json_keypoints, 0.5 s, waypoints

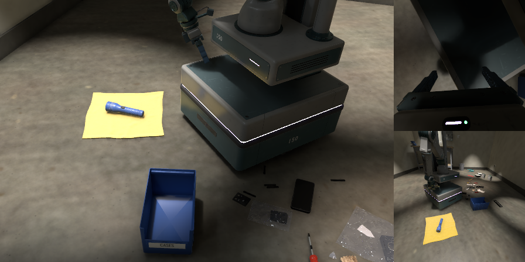R 149 -195 279, -31 31 -90, 39 90 18, 110. Camera 887 944 1000, -41 -65 -63, -86 51 3
{"arm": {"points": [186.3, -232.2, 387.1, 123.9, -253.4, 267.6, 174.8, -136.1, 290.8]}}

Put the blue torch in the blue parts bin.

{"arm": {"points": [187.9, -276.1, 360.1, 161.4, -339.6, 242.3, 95.1, -231.4, 270.6]}}
